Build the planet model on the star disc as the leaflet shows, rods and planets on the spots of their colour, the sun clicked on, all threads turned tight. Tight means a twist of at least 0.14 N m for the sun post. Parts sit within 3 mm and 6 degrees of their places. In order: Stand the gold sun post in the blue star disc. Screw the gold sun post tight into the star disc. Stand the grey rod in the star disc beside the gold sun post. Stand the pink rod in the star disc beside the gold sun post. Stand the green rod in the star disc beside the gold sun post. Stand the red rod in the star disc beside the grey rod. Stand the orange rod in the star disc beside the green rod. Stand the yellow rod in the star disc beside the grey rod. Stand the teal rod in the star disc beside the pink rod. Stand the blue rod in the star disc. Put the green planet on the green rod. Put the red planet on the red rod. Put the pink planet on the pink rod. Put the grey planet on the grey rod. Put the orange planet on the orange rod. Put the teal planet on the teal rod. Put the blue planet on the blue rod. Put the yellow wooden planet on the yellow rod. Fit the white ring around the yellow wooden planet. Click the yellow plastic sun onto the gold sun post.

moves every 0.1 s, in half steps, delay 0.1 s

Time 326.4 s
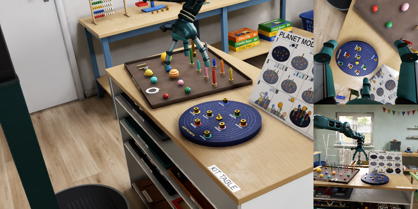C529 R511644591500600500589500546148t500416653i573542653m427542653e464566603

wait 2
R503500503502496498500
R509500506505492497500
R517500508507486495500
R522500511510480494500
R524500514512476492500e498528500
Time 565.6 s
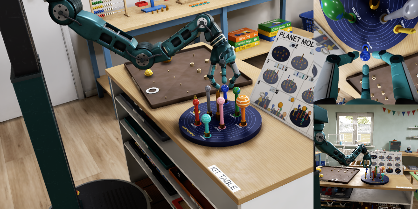C529 R545669588500600500421501562039t500472652i524514652m476514652e471640606

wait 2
R500500500
hold
Rm499500500
Rt500493502i506503502m494504502
Rt500477505i521512505m479512505
Rt500459504i537521503m463522503
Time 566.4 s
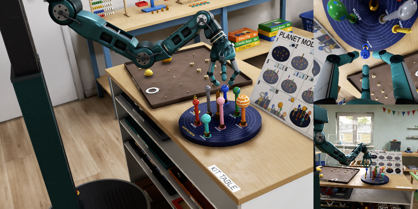C529 R544667588500600500421500562041t500471653i525515653m475514653e472639606

Rt500453498i541524498m459524498
Rt500469496i530517495m470517495
Rt500482496
Rt500493498
hold
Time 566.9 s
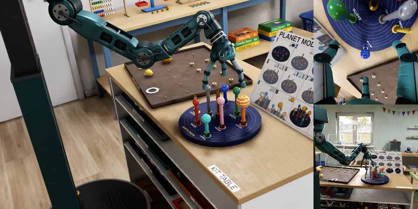C529 R545667588500600500421500562148t500418653i571541653m429541653e472639606

hold
R491500510500498500500t500505500i498499500m502499500
R480500524500494500500t500512500i493496500m507496500
R463504545500488500500t500513500i490494500m510494500
R449504562500482500500t500510500i490494500m510494500
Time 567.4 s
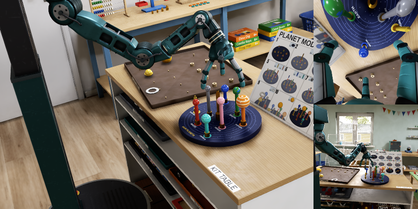C529 R543667590500600500420501560144t500421653i570540653m430540653e470641607

R437506578502478500500t500506500i490494500m509495500
R431506585502476500500t500505500i490494500m510495500
R429506586502476502500t500505500i490494500m510494500
R429506586500476502500t500506500i490494500m510495500
R429506586500474500500t500507500i490494500m510494500
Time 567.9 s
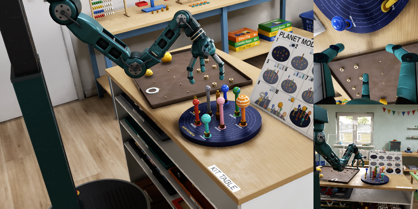C529 R527669610501600500410501544110t500434653i554531653m446531653e459653616

R429506586502474500500t500508500i490494500m510494500
R429506586502476502500t500508499i490494498m510494499
R429506588502476502500t500508500i490494494m510494494
R429506588502476500500t500509500i490494489m510494489
R429506586502474500500t500509500i490494486m511494485
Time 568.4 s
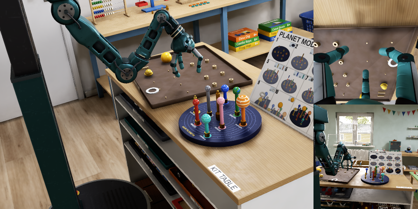C529 R508670633501600500403501522078t500445652i538522650m462522651e446661625

R429506584502474500500t500512494i496498493m504498493
R431506585502476500500t500512490i497498495m503498495
R431506587502476500500t500511488m501499498
R431506587500476500500t500509493i498499498m502499498
R429508586500476500500t500504501i495497497m505497497
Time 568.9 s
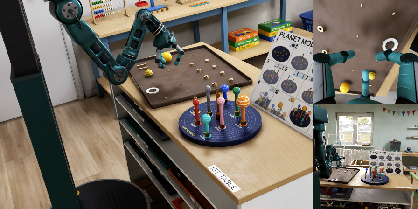C529 R489672656502600502400502500051t500463643i528516638m472516638e434665633

R429510586502476500500t500499500i500500499m500500499
R432514583502476500500t500501496m500500499
R437518576502478500500t500501497i499499499m501499499
R451524561502482500500t500501498i501501501m499501501
R466526541502488500500t500500498
